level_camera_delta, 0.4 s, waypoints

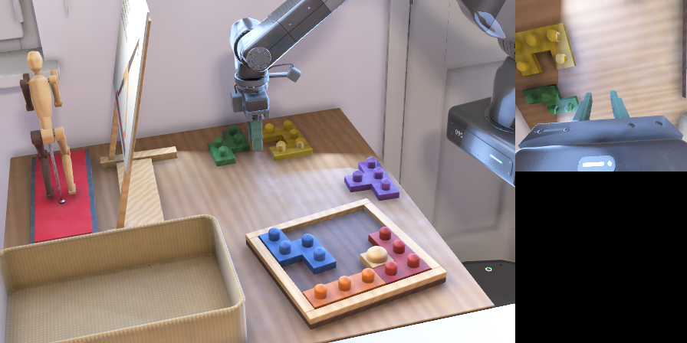R -40 768 1417, 0 100 0, 19 -1 -98, 34. Camera 863, -2 51 86, 100 5 0

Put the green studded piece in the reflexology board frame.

R454536642500518500500
